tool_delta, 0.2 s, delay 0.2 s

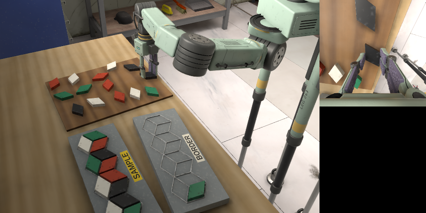R -49 677 1055, 0 100 0, 76 0 65, 37. Camera 712, 0 63 78, 100 0 0

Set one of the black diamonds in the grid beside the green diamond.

R480490455500500498463
